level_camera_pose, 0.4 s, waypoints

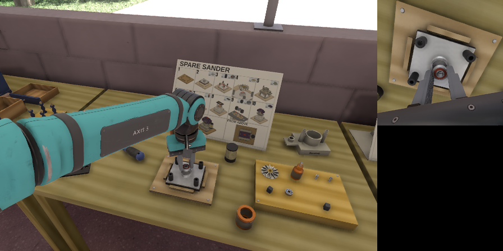R -3 533 491, 0 100 0, -96 0 -27, 25. Camera 1434, 1 60 80, 100 -1 0
R499633373500600500404500473025

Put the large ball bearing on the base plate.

R499635372500600500404500472000
